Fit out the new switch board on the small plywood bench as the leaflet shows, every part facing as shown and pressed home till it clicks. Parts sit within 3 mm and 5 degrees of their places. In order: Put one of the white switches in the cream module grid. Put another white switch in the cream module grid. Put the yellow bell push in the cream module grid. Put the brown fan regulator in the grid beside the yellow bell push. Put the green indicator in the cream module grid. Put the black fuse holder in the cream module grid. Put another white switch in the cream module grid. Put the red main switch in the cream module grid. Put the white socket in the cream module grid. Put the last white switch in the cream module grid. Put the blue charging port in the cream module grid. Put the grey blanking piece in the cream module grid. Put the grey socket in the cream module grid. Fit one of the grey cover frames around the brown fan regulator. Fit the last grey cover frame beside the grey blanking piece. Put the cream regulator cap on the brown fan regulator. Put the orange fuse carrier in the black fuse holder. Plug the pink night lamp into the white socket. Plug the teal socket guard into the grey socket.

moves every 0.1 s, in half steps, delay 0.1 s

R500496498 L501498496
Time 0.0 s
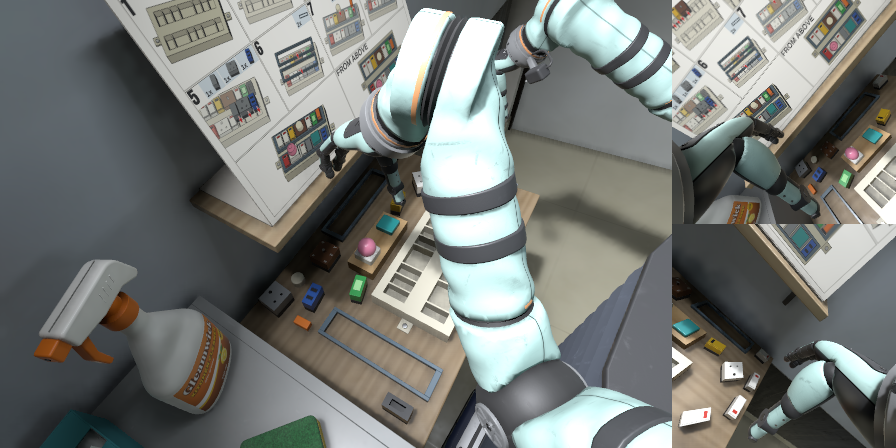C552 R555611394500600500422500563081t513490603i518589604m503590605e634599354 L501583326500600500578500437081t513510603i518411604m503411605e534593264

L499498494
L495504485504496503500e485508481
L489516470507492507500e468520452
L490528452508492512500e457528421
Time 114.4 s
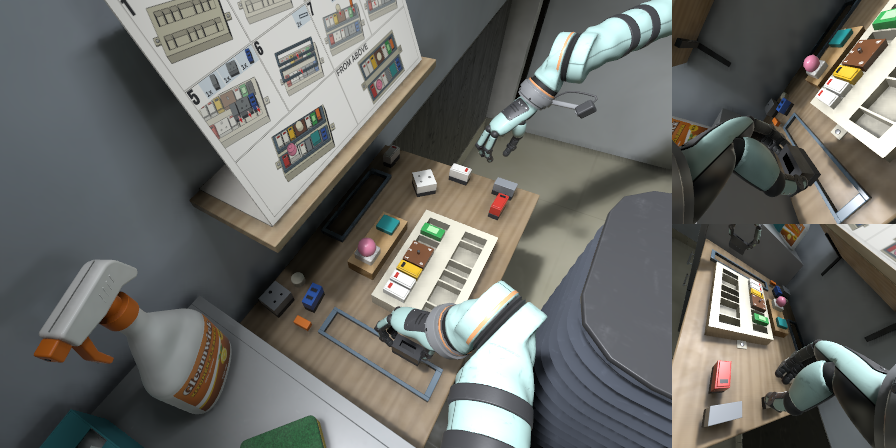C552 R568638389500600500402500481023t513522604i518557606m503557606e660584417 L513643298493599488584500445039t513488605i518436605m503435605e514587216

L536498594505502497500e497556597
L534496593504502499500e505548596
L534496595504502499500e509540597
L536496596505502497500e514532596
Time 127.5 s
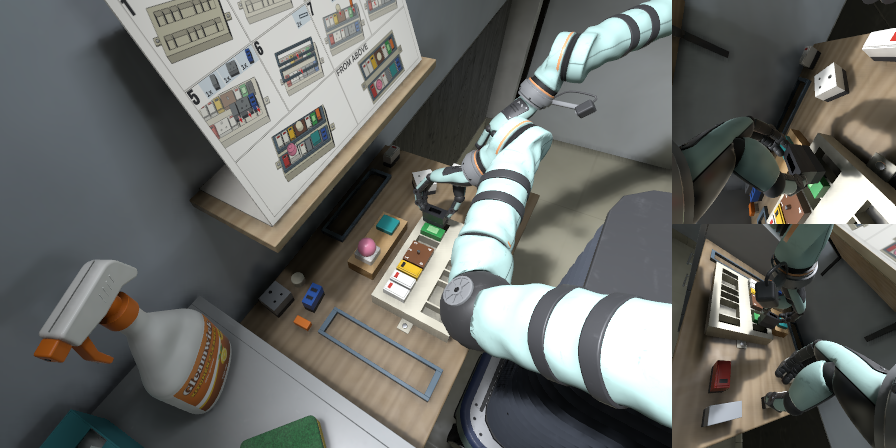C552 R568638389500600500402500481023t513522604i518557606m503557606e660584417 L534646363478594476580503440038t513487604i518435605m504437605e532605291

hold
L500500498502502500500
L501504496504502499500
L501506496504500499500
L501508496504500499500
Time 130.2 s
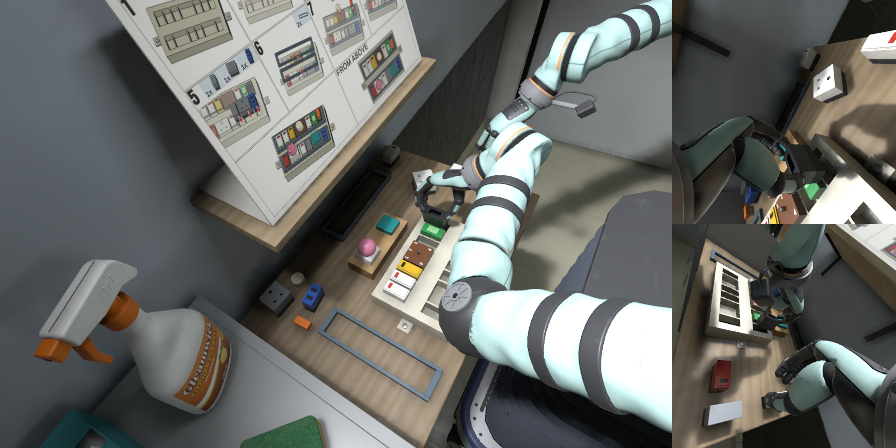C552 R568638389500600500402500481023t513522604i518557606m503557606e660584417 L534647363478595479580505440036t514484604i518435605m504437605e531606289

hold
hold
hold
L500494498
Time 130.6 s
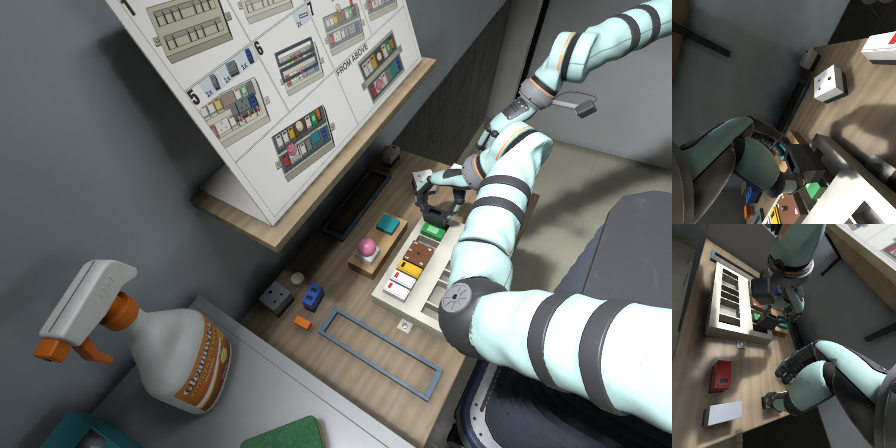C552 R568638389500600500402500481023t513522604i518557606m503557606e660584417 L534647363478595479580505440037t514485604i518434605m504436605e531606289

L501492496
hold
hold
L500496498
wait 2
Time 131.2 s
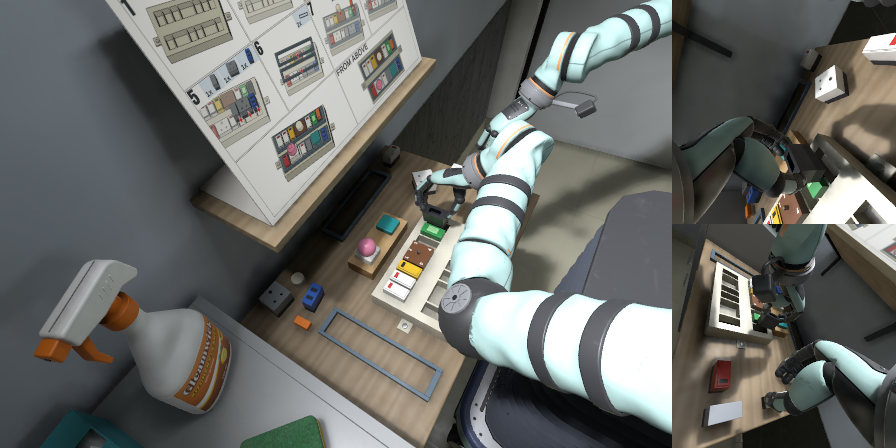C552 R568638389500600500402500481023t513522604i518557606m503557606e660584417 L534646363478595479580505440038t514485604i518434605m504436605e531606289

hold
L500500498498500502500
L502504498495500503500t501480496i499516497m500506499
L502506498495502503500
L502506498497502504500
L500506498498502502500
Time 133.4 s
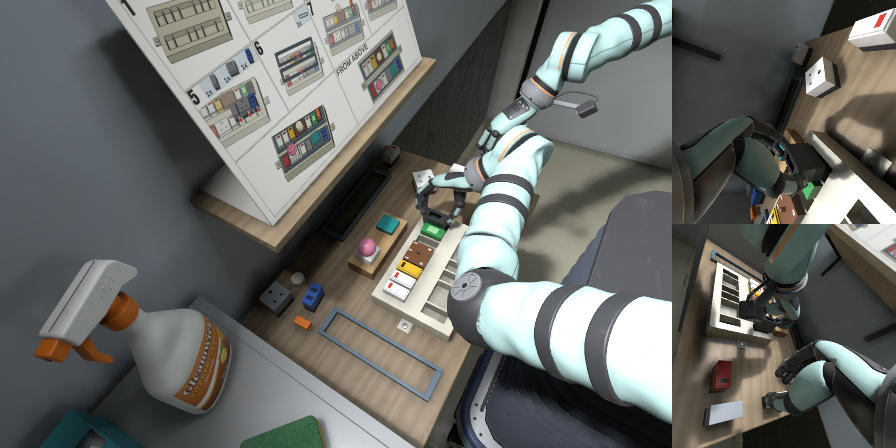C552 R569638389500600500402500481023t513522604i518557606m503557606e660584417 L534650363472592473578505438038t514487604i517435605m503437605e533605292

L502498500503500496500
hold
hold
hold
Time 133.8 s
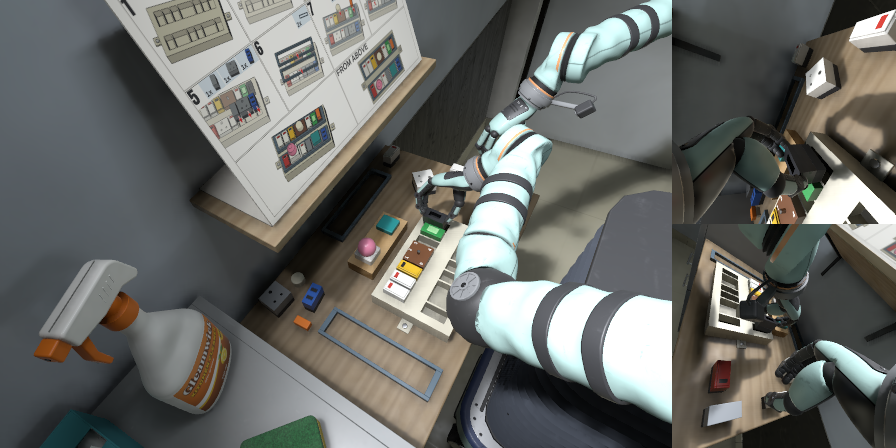C552 R568638389500600500402500481023t513522604i518557606m503557606e660584417 L534650364473592473578505438038t513488604i518436605m503438605e534606292

hold
L499498496
L499496496
L501494496
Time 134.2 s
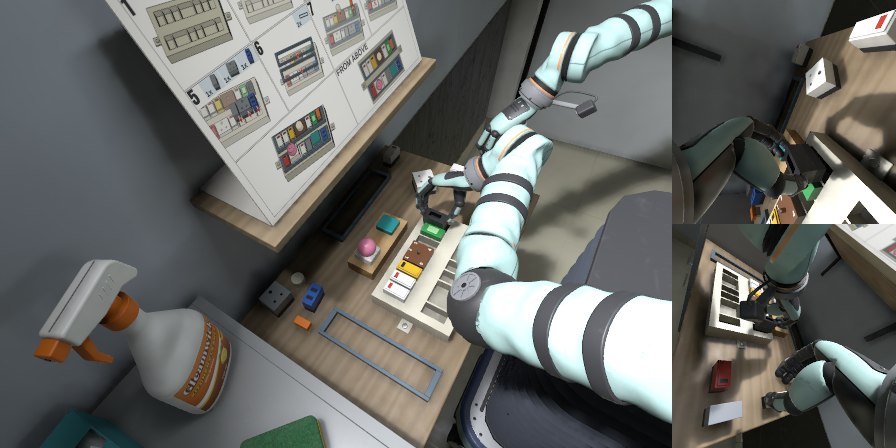C552 R568638389500600500402500481023t513522604i518557606m503557606e660584417 L534650363473592473578505438038t514487604i518435605m503438605e534606292

L507494497496498497500
L511494498493498495500
L509496497494498497500
L504498499
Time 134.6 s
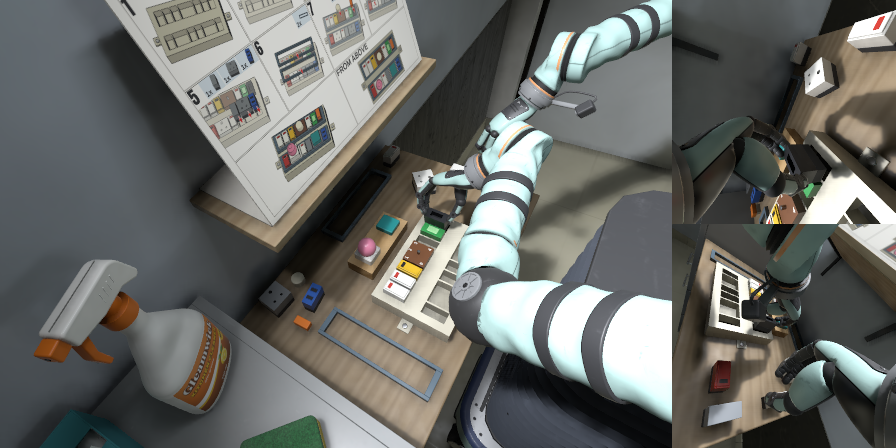C552 R568638389500600500402500481023t513522604i518557606m503557606e660584417 L535649363475592470579501439038t514487604i518435605m503438605e535606292

L500502498
L498506498
L496504497
L492500497
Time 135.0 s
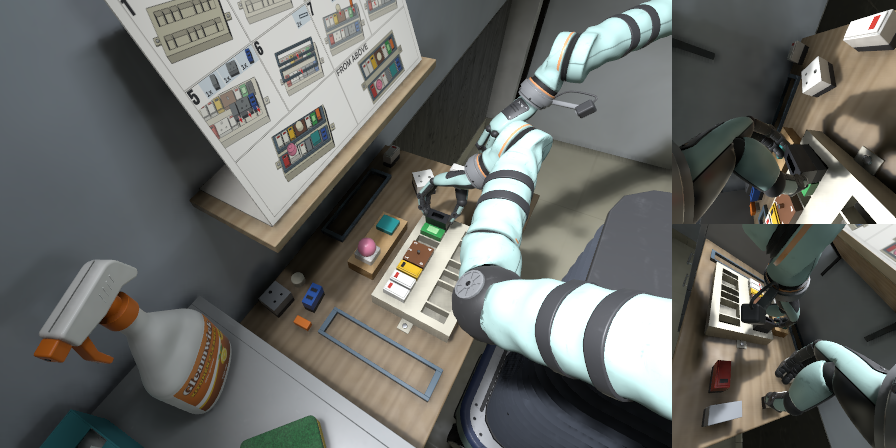C552 R568638389500600500402500481023t513522604i518557606m503557606e660584417 L535650363475592469579501439038t514487604i518435605m503438605e536606293

L494502497497500508500
L502504498493500517500e515494519
L508506501490498521500
L508508503493500517500e520490526
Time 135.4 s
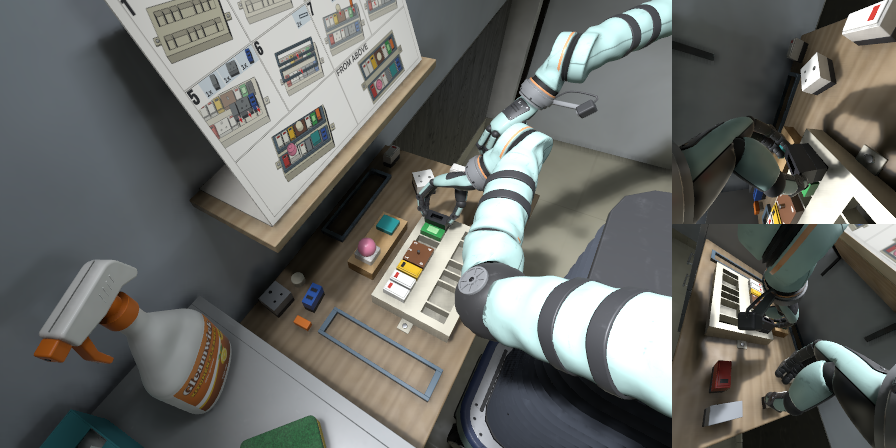C552 R569638389500600500402500481023t513522604i518557606m503557606e660584417 L535651363470589466579503439038t514488604i518436605m503438605e537606295

L508508501496500513500e510488522
L506504499499500508500
L500502498499502504500
hold
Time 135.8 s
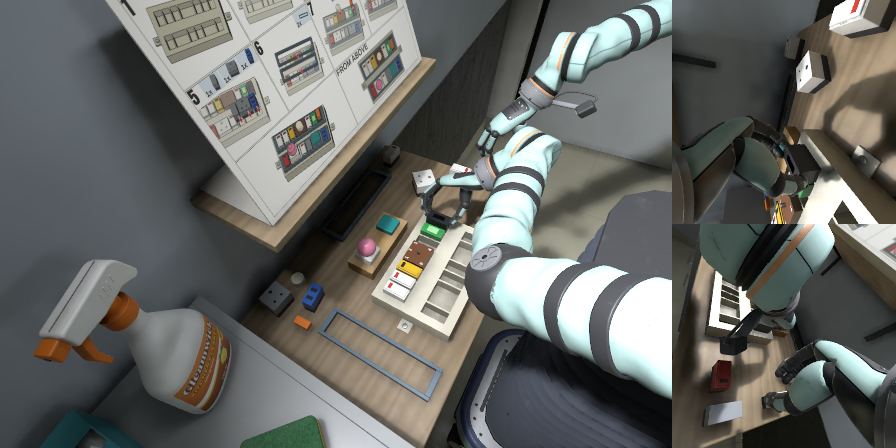C552 R568638389500600500402500481023t513522604i518557606m503557606e660584417 L536652364462584462579509440038t513487604i517436605m503438605e540604299

L499500496500500500500
hold
L501502496t502466489i500522494m501509496
L501506496t504458483i499528491m501513495e495492505
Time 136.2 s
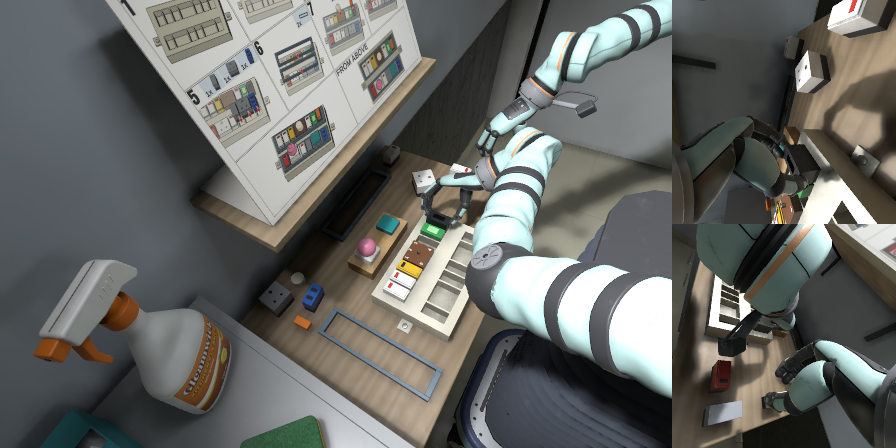C552 R568638389500600500402500481023t513522604i518557606m503557606e660584417 L536652364462584462579509439038t513487604i517436605m503438605e541604299

L499510496t504457482e492488509
L498512498500502500500t504457482i500530490m501516495e495488507
L498512498e497490508
L499512496e497490508
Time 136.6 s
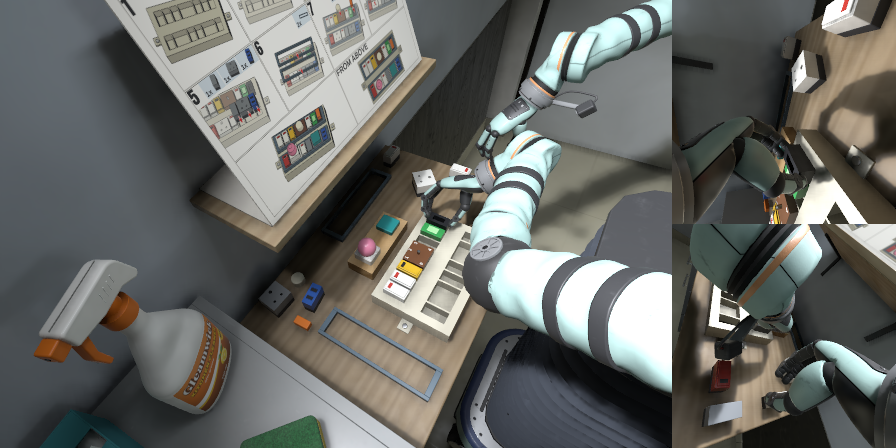C552 R569638389500600500402500481023t513522604i518557606m503557606e660584417 L536654364461584462579509439037t513486604i518436605m503438605e540602300

L499516496e497492508
L499518496e497492508
L499522496e499496504
L499518496e502498502
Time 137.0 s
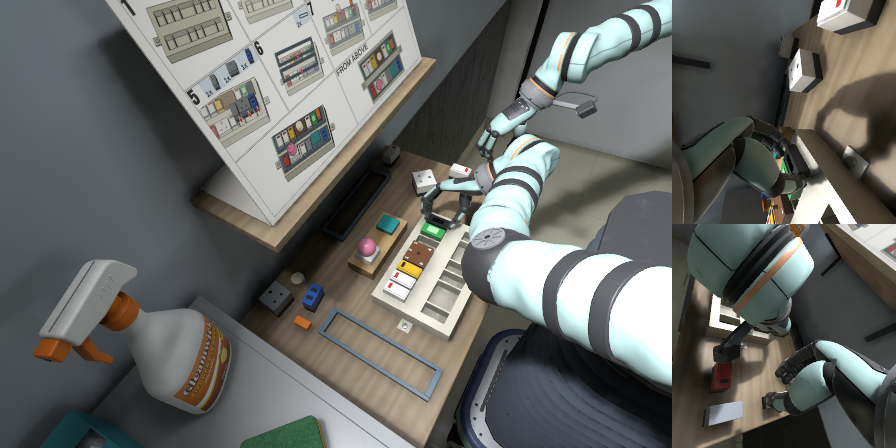C552 R568638389500600500402500481023t513522604i518557606m503557606e660584417 L536656364461584462579509439037t513486604i519435605m503437605e539600302

L499518496
hold
L497514495
L497510495
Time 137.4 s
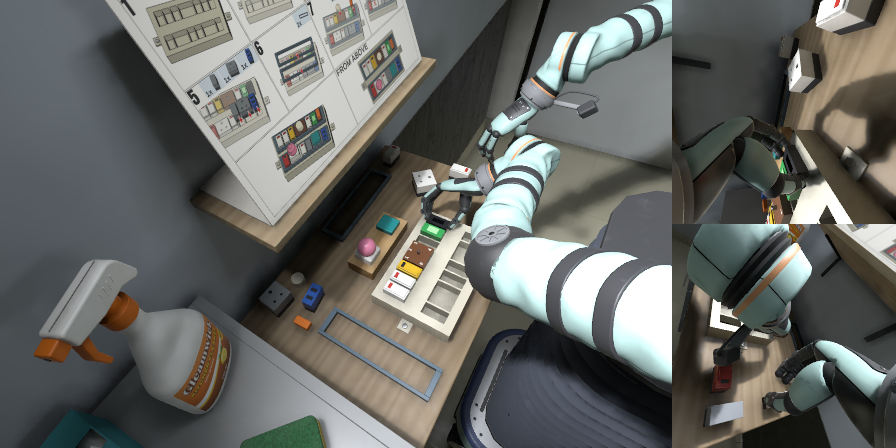C552 R569638389500600500402500481023t513522604i518557606m503557606e660584417 L537656364460584462579510439037t512486604i519435605m503437605e540600303

L497504495e492496499
L497500495e490492500
L499500496e492494501
L499500496
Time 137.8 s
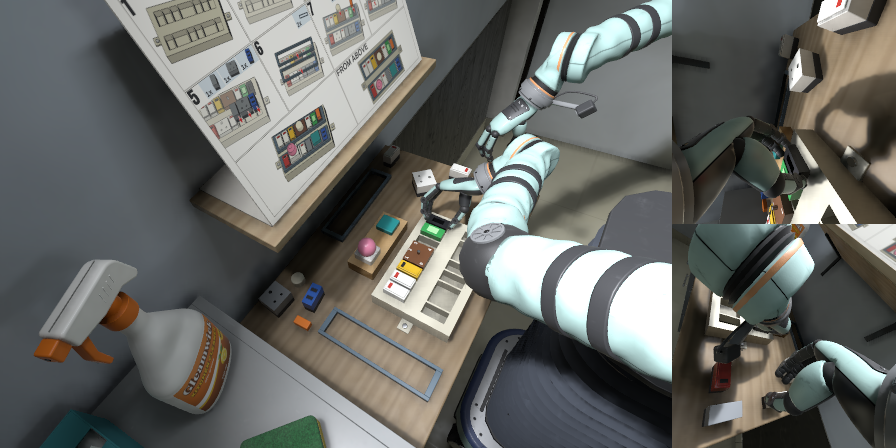C552 R568638389500600500402500481023t513522604i518557606m503557606e660584417 L536656364461584462579509439037t513486604i519436605m504438605e539599303

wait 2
Lt503460485i498527491m500513495
Rt500494500i500506500m500506500 Lt501481496i499513498m500506498
Rt500488500i500512500m500512500 L499498496t500501500i500499500m500499500
Rt500485500i500514500m500515500 Lt500501500
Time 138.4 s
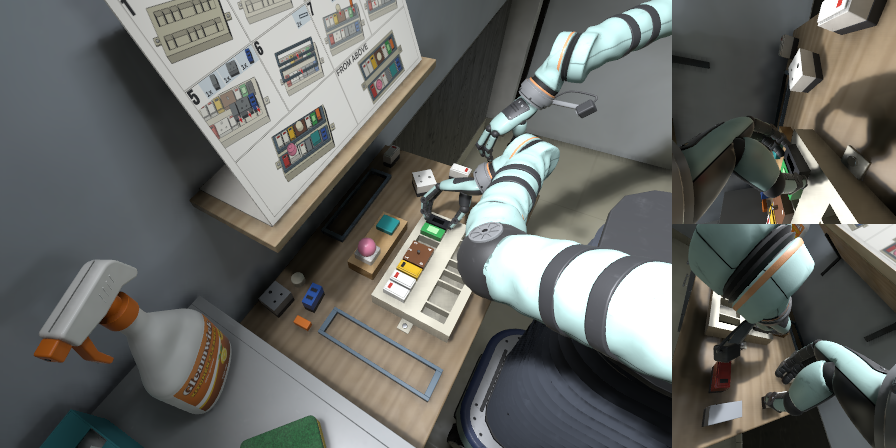C552 R568638389500600500402500481025t513521605i518558606m503558606e660584417 L536656364461584462579509439038t513487604i519435606m504437605e538599303

L501496496t500501500i500499500m500498500
L501494496t500501500i500498500m500497500
L500484498t500503500i500497500m500495500e493488507
L500470498t499507500i500493500m500493500e486476510
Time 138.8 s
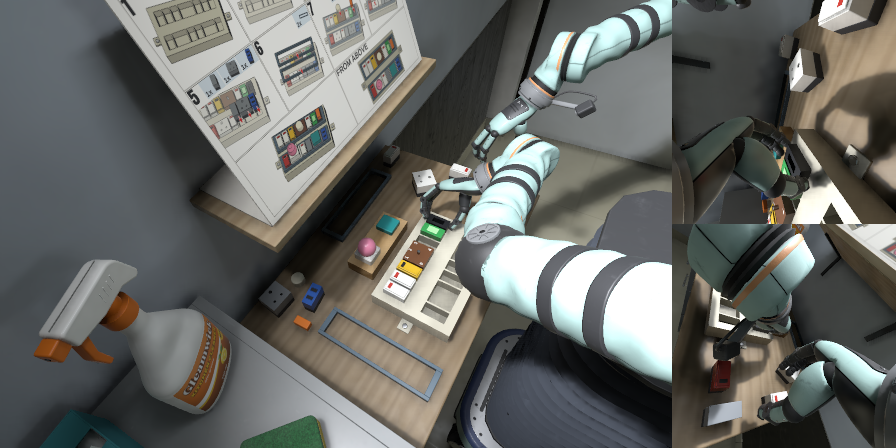C552 R568638389500600500402500481053t513507605i518572606m503572606e660584417 L536655364461584462579509439043t514490604i519433606m504436605e538599302

L500452498t499504500i499495500m500495500e485478505
L499438494t499501500i499499500e480486497
L488434474503502496500t499498500e460494475
L472440450507504493500e438498448
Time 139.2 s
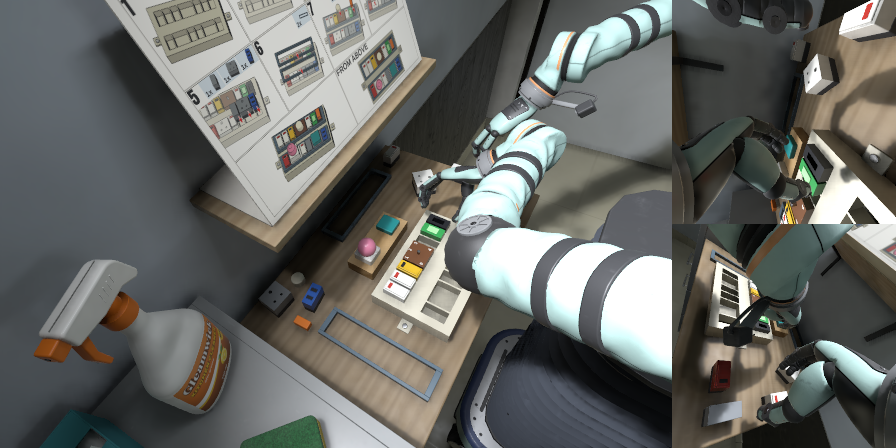C552 R568638389500600500402500481054t513506605i518572606m503573606e660584417 L536646364461584463578509438053t513494604i519428606m504429605e533595303

L458464430510508490500e426496424
L450486416510508488500t500499500i499501500e423490407
L449496410508508487500e426482400
R500498498500502500500 L449498412508510487500e437484387
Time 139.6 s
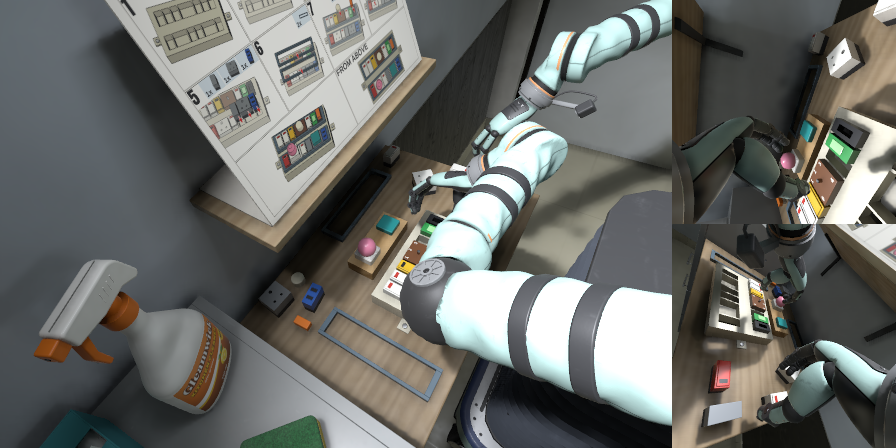C552 R568638389500600500402500481054t513506605i518572606m503573606e660584417 L528638350466590471575508435051t512492604i518429606m504429605e518593286

R495498505498510500500 L449498412511510486500
R488498510498518500500 L447498411511510486500
R480496513496530499500 L447498411509510485500
R471496517496540501500 L447498411509508483500
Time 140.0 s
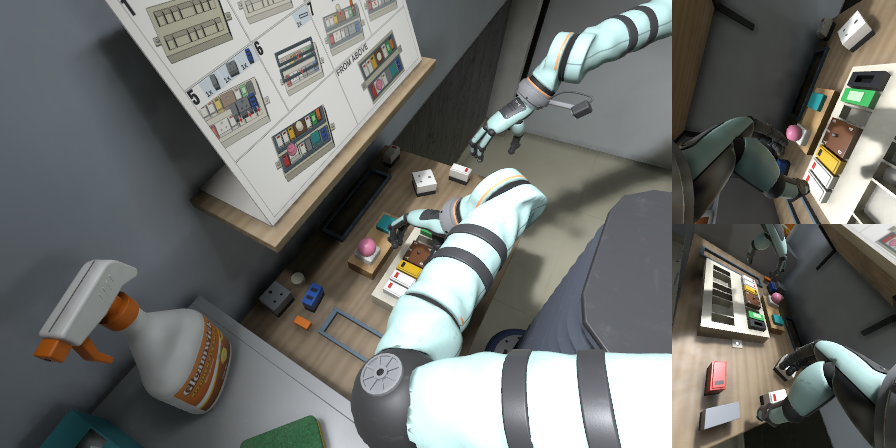C552 R567638391500600498401500488054t513506605i518572606m503573606e659585417 L517638332474595481570506429050t513492604i517429606m504429605e505588260

R463498524494550501500 L449498412511508484500
R458498529493558503500 L448496414511510484500e499430376
R456496531493562505500 L448496414509510483500e510424386
R456496531495564505500 L448498416509510483500e522426396
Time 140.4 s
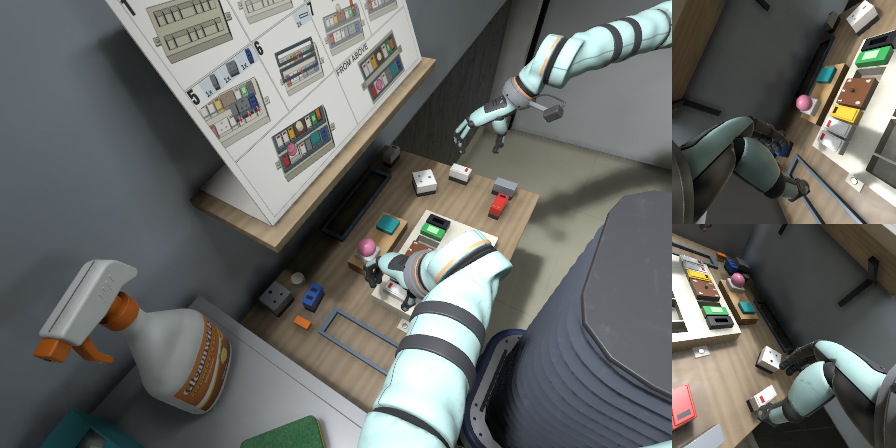C552 R559638396498600493403500525054t513506605i518572606m503573606e654593414 L506638313484598491566503425050t513492604i517429606m504429605e503575232

R456496529495562507500 L453498423509508483500
R456498529496562510500 L457498432509506485500
R458498529498562514500 L467498443506506489500
R458496529499562518500 L475496457504506490500
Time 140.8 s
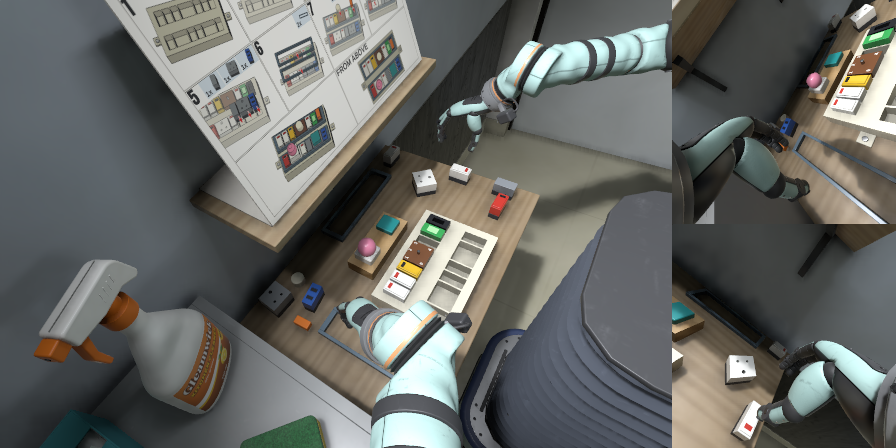C552 R549638403489599490425498566054t513506605i518572606m503573606e644603409 L495638296495600498561501421050t513492604i517429606m504429605e508560212

R459498527500560520500 L486498473
R461498528502560523500 L492498486503500496500
R463500526503558527500
R463500524505556529500e451528455 L502496498500500500500
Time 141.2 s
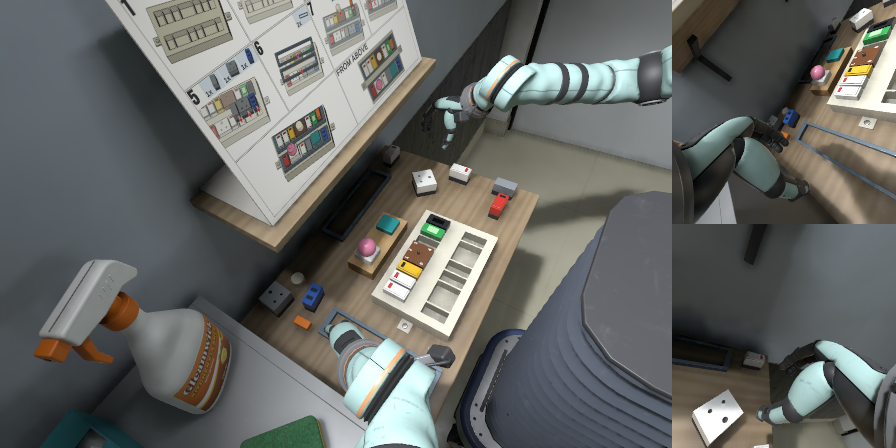C552 R539638409472596498463492593054t513506605i518572606m503573606e633613399 L491638289500600500559500419050t513492604i517429606m504429605e511555208

R463500524504556533500e451520457
R463498524504554535500e447518454
R463498524502552535500e445512454
R464500522502552537500e443506457
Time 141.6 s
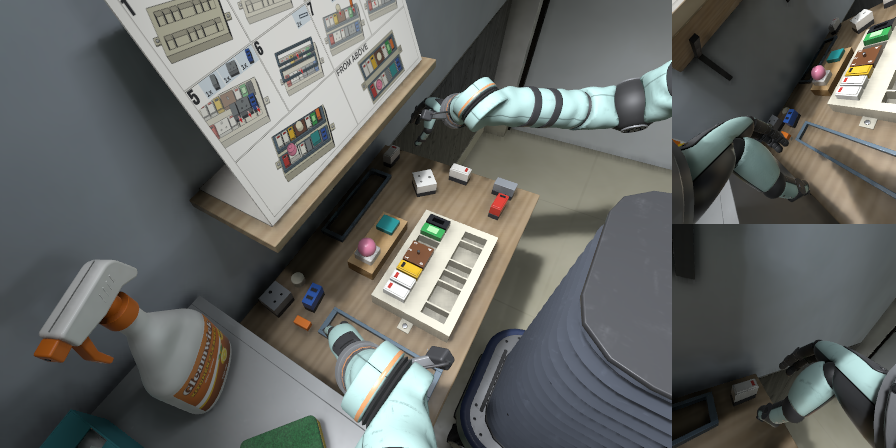C552 R529638415453587515507487599054t513506605i518572606m503573606e622618389 L491638289500600500559500419050t513492604i517429606m504429605e511555208

R462500522501552539500e440498459
R463504524500550536500e434490462
R468518521489542514500
R475536516477530490500
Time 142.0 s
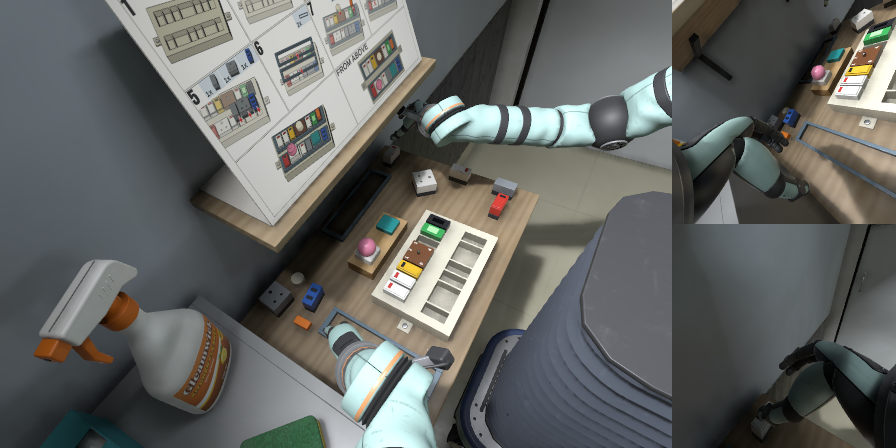C552 R520639421441572535547495588054t513506605i518572606m503573606e609618380 L491638289500600500559500419050t513492604i517429606m504429605e511555208

R486542510475518471500
R495540503474506463500
R500532502475500467500
R500524502482500476500
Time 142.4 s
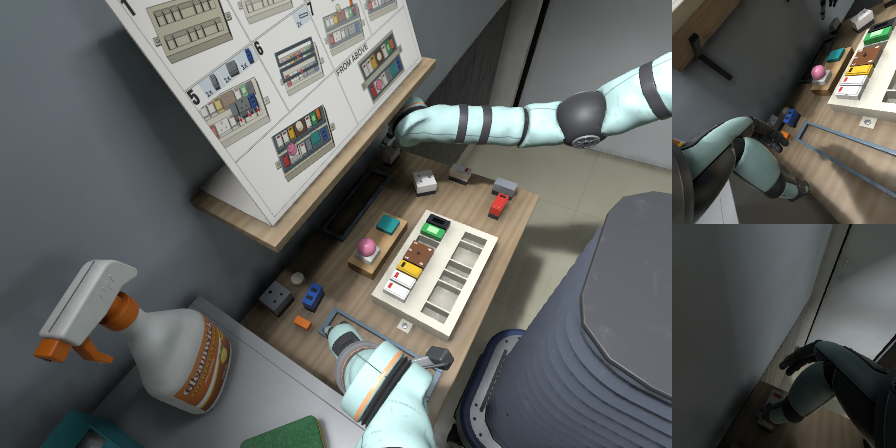C552 R517648423460587530559500580054t513506605i518572606m503573606e594609376 L491638289500600500559500419050t513492604i517429606m504429605e511555208

R502514500489500484500
R504504501494500491500
hold
hold
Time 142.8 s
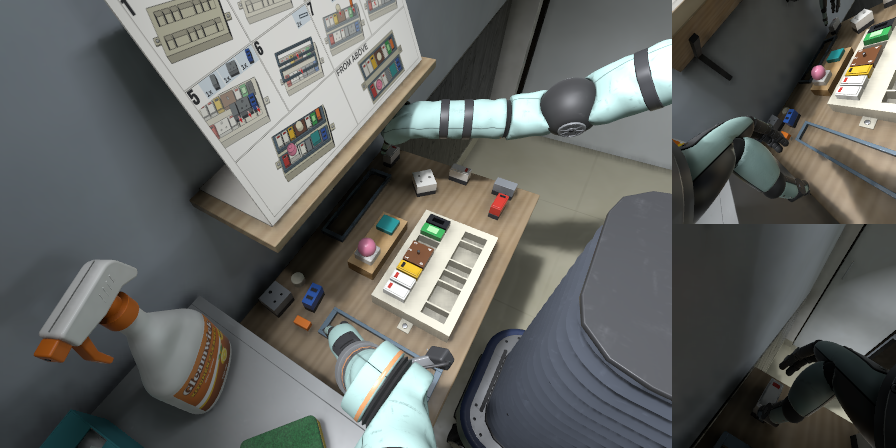C552 R517653423472594521559500580054t513506605i518572606m503573606e587603376 L491638289500600500559500419050t513492604i517429606m504429605e511555208

hold
R502498500
hold
hold
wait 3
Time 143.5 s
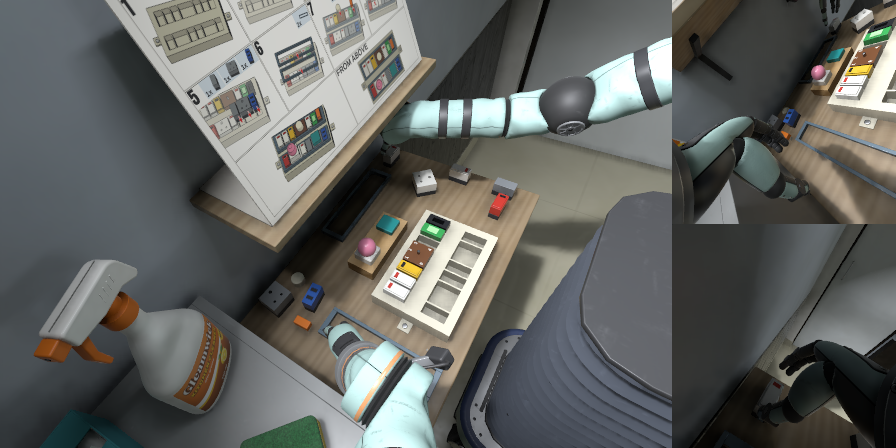C552 R517653423472594521559500580054t513506605i518572606m503573606e587602376 L491638289500600500559500419050t513492604i517429606m504429605e511555208

L506496503
L505496505
hold
hold
hold
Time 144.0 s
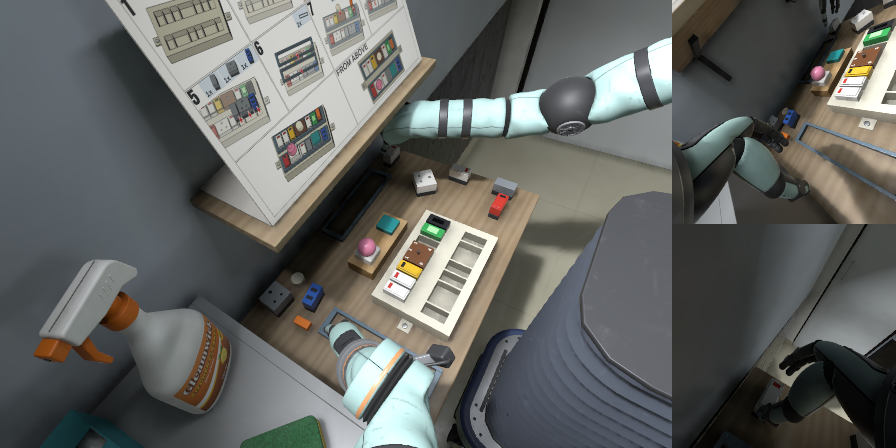C552 R517653423472594521559500580054t513506605i518572606m503573606e587602376 L492638290500600500559500419050t513492604i517429606m504429605e511555208

R504502501
R504508501
R504514501
R504516501
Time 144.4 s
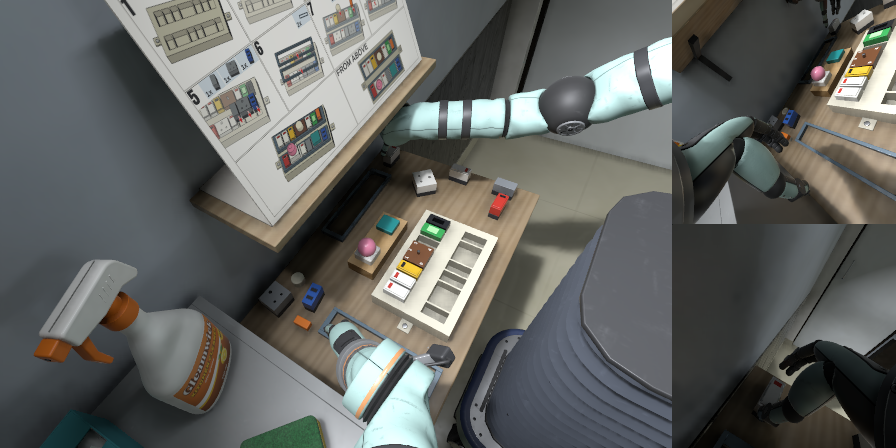C552 R517655424472594521559500580054t513506605i518572606m503573606e586602376 L492638290500600500559500419050t513492604i517429606m504429605e511555208

R504514501
R504512501
R504510499
R504506499
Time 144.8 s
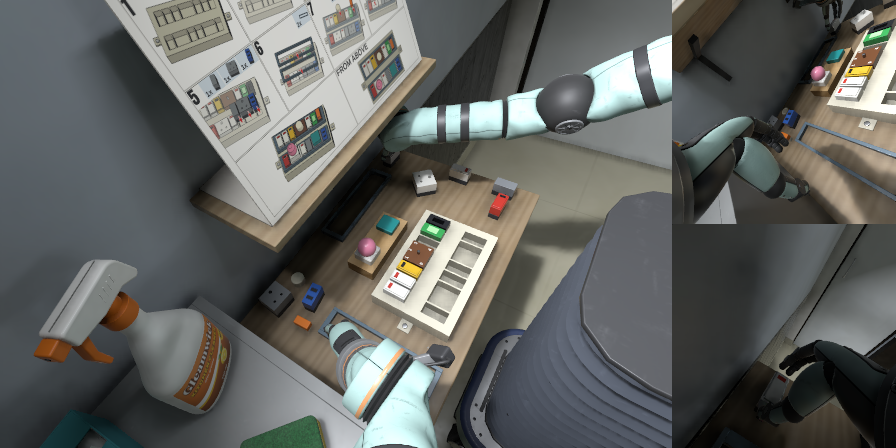C552 R517658424472594521559500580054t513506605i518572606m503573606e585601376 L492638290500600500559500419050t513492604i517429606m504429605e511555208

hold
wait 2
Rt500506500i500498500m500495500
hold
Rm500495500
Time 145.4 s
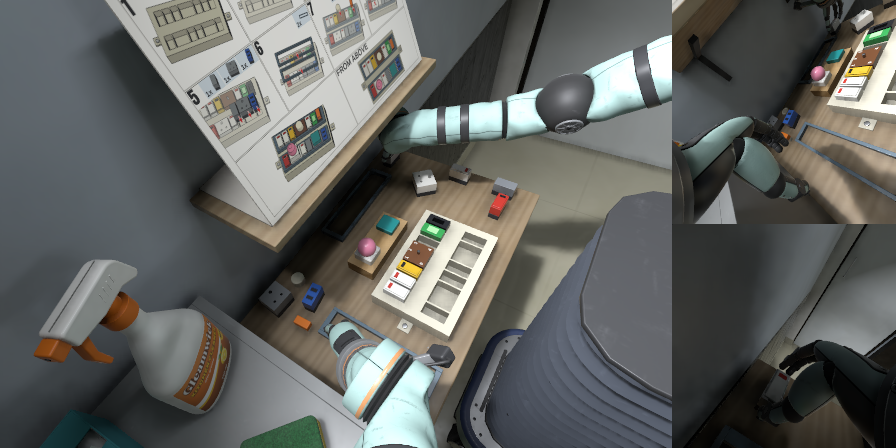C552 R517659424472594521559500580053t513507605i518572606m503572606e585601375 L492638290500600500559500419050t513492604i517429606m504429605e511555208

Rt500505500i500497500m500494500
Rm500494500
Rt500499500i500497500m500499500
Ri500495499m500500499
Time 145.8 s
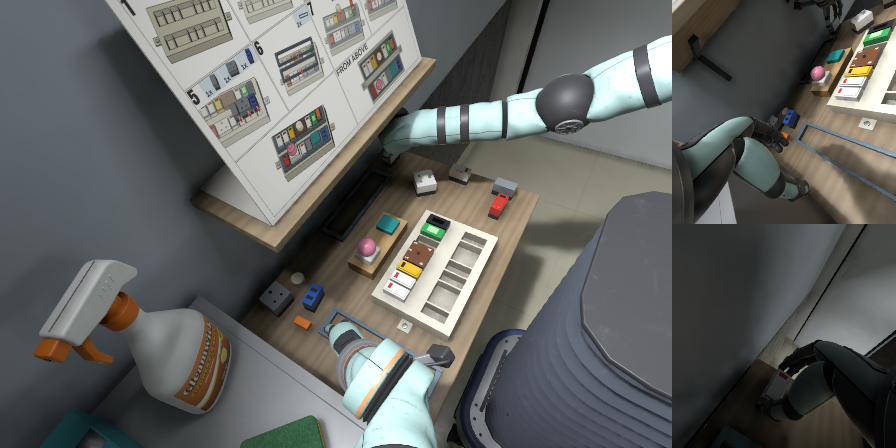C552 R517659424472594521559500580043t513512605i518569606m503566606e585601375 L492638290500600500559500419050t513492604i517429606m504429605e511555208

hold
hold
Rt500509499i500497499m500497499
Rt501517498i500492499m500494499
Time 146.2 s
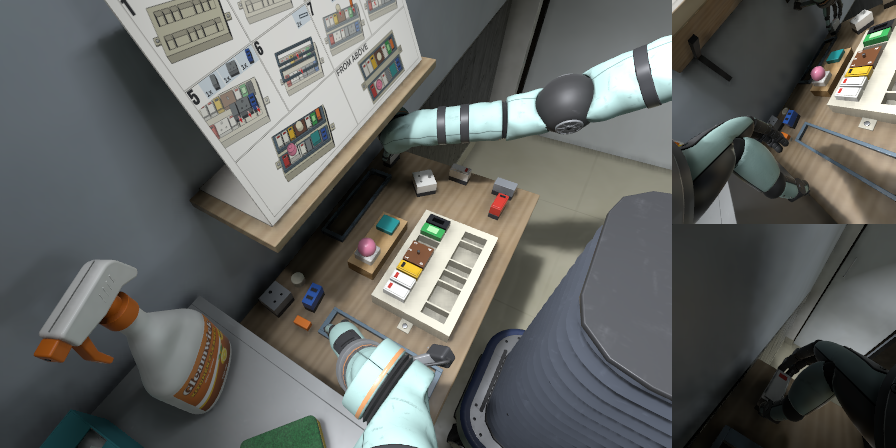C552 R517659424472594521559500580044t513509605i518565605m503566605e585601375 L492638290500600500559500419050t513492604i517429606m504429605e511555208

Rt501523496i500488498m500493499
Rt501521496m500493499
Rt501521496i499486498m500491498
hold
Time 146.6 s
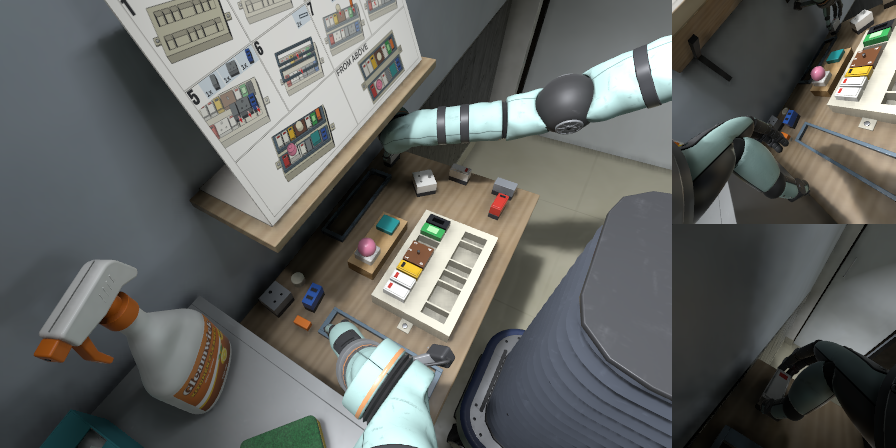C552 R517659424472594521559500580040t513513604i518565605m503565605e585601375 L492638290500600500559500419050t513492604i517429606m504429605e511555208

hold
hold
R504486499503500507500
R504472499508500514500
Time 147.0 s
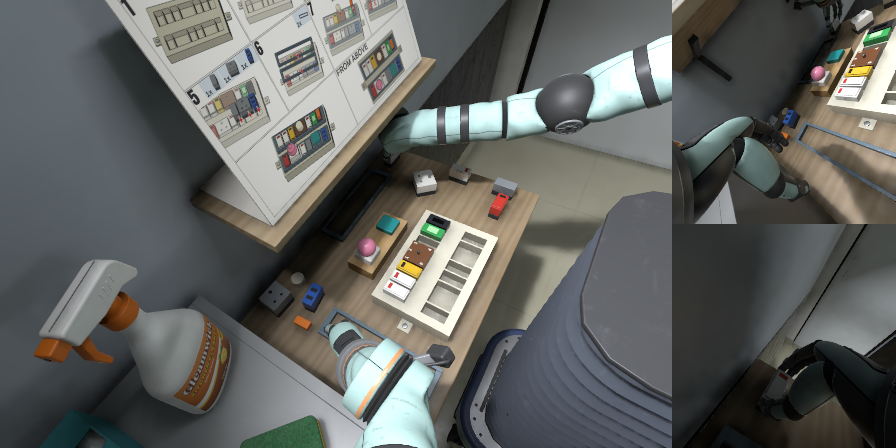C552 R517659424472594521559500580040t513512605i517564605m503565605e585601375 L492638290500600500559500419050t513492604i517429606m504429605e511555208

R506456499514500523500
R507446495519498528500e552544507
R510444477519486522500
R512450457516472511500
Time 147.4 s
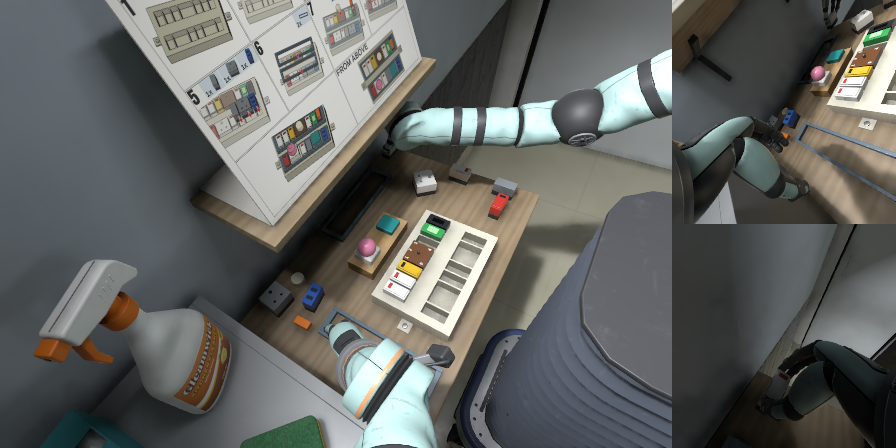C552 R517651423458586529559501581040t513512605i517564605m503565605e595610376 L492638290500600500558500419050t513492604i517429606m504429605e511555208

R511466439507462495500
R512486429500454480500
R511494425497450473500e530516501 L502498500
R512496423495450473500e526510505
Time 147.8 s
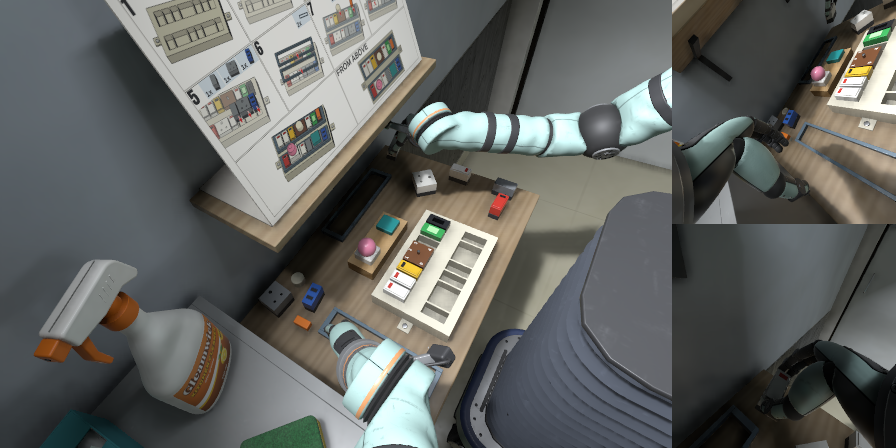C552 R519644411453586522535495594040t513512605i517564605m503565605e606618375 L492638290500600500559500419050t513492604i517429606m504429605e511555208

R511496425494448475500
R512496423494448479500
R512496421493448481500e518502515
R512496419495446483500e515498521
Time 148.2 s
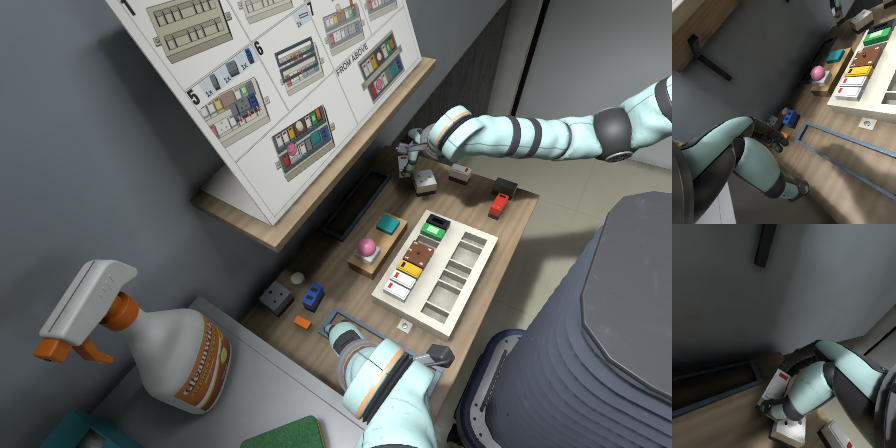C552 R522644393465594503496495600040t513512605i517564605m503565605e611620375 L492638290500600500559500419050t513492604i517429606m504429605e511556208

R512498419497444485500e514500515
R512498419497446485500e510498512
R512496419496446487500
R512496419496446489500
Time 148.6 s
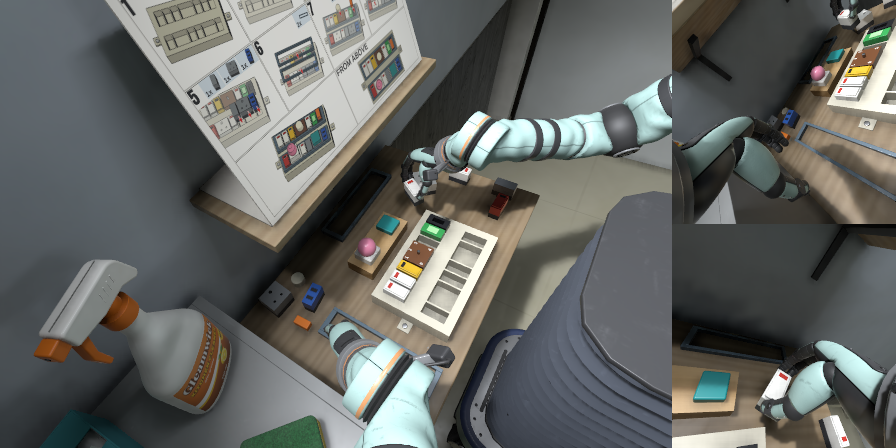C552 R524644375478597490457500590040t513512605i517564605m503565605e614620379 L492638290500600500559500419050t513492604i517429606m504429605e511556208

R511496425496450489500
R509496435496456489500
R507496446495464493500
R507496459495472495500e490492510
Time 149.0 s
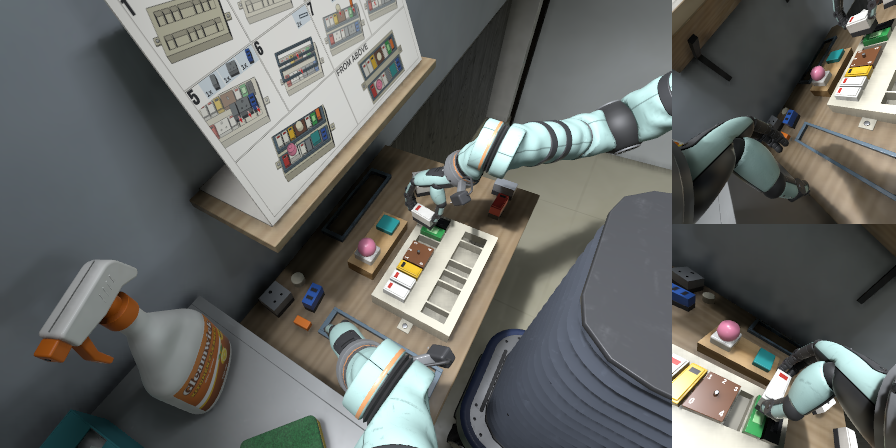C552 R527644358492598483427506568040t513512605i517564605m503565605e614620380 L492638290500600500559500419050t513492604i517429606m504429605e511556208

R507496473497482495500
R504498487498490498500
R503502494
R502506500
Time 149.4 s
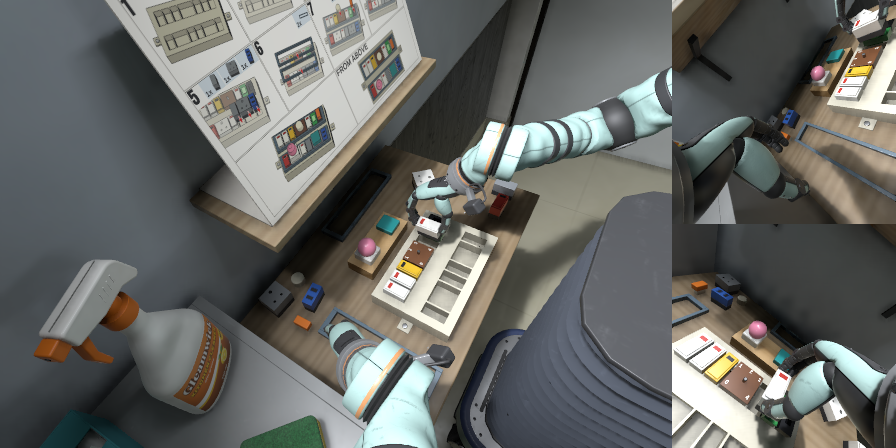C552 R528643352497598480418509557040t513512605i517564605m503565605e613619381 L492638290500600500559500419050t513492604i517429606m504429605e511556208

R502504500
hold
hold
hold
hold
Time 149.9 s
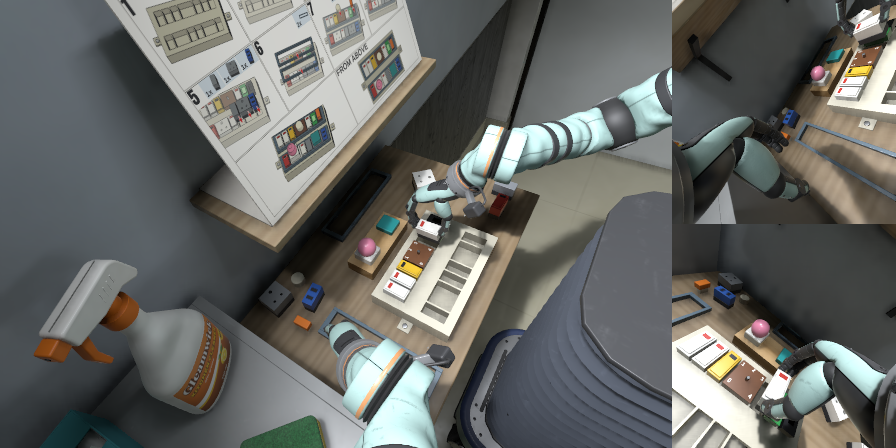C552 R528645352498598480418510557040t513512605i517564605m503565605e613619381 L492638290500600500559500419050t513492604i517429606m504429605e511556208

R502500502
R502504502500498502500
R502506502498498502500
R500506502
R500506502
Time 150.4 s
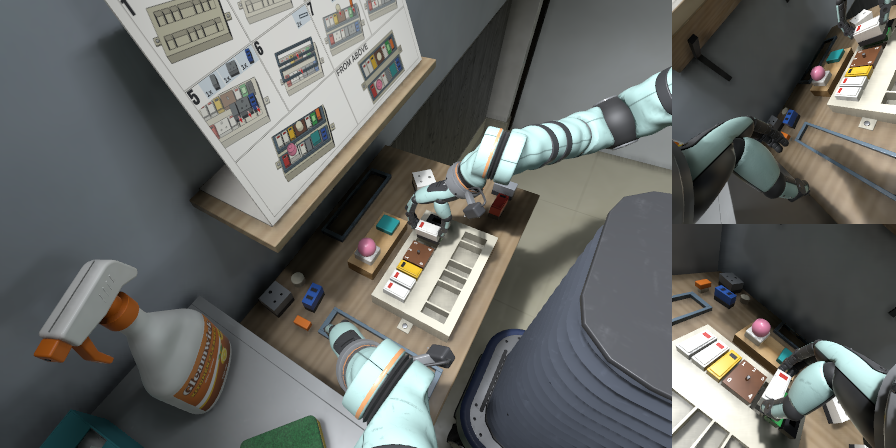C552 R528646352497598479418510556040t513512605i517564605m503565605e613619382 L492638290500600500559500419050t513492604i517429606m504429605e511556208

R502506500500500502500
R502506500
R502506500
R502506500
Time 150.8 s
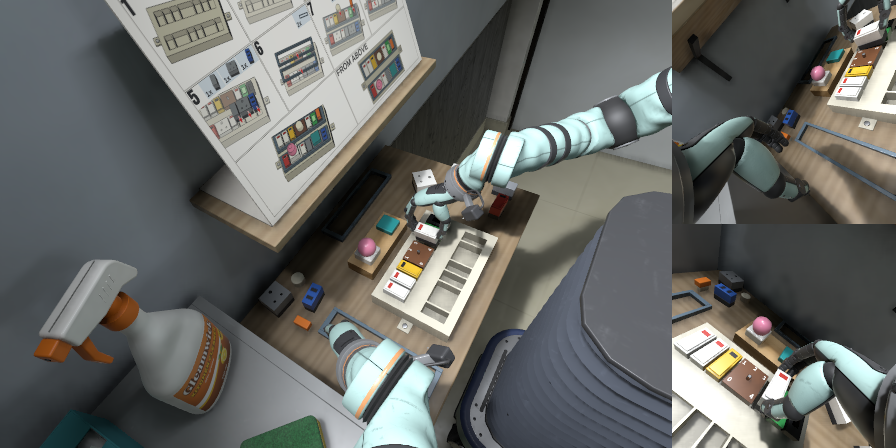C552 R527648352497598479417509556040t513512605i517564605m503565605e614619382 L492638290500600500559500419050t513492604i517429606m504429605e511556208

R504506501
R504506501
R502508498
R500506498
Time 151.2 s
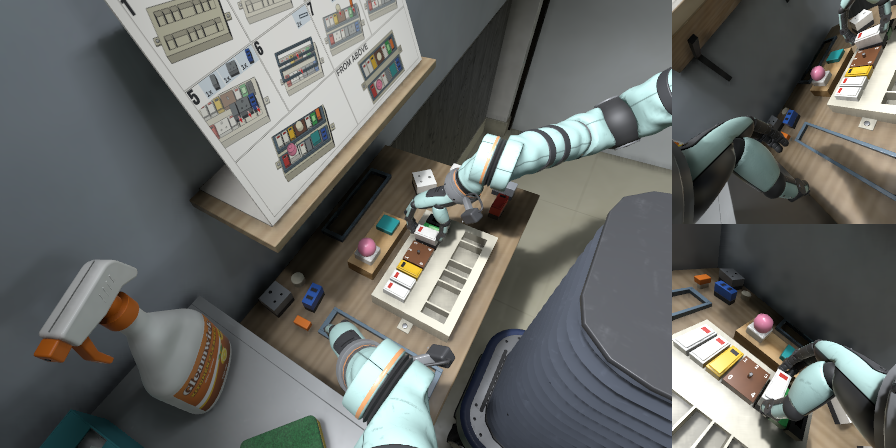C552 R527650352496598479417509556040t513512605i517564605m503565605e614619382 L492638290500600500559500419050t513492604i517429606m504429605e511556208

R496502499
R496500501497500506500
R502502502493500515500
R509504506490498523500
